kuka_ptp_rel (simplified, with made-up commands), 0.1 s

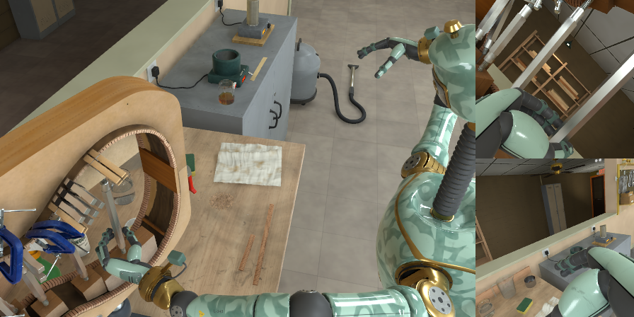R joints 36 109 -130 108 100 109 -80, 247 -323 1425, 74 38 -56, 49 -87 6, 81, tips 13 -10 103, 18 89 104, 3 90 105. L joints 117 33 25 57 -78 32 127, 640 225 1275, 56 -82 9, -83 -56 0, 15, tips 12 -26 104, 18 -54 105, 3 -54 104. Torso joints 800. Camera 249 672 1921, 24 -73 -64, -95 -32 0

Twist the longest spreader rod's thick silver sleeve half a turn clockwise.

R: PTP_REL {A1 0.03, A2 -0.42, A3 -0.15, A4 -0.18, A5 -0.42, A6 0.10, A7 -0.43}
L: PTP_REL {A1 -0.17, A2 -0.40, A3 0.15, A4 -0.24, A5 0.22, A6 -0.23, A7 -0.14}
L: GRIP(30.8)
L: SET_thumb({thumb_x -0.1, thumb_y 1.6, thumb_z 0.6})
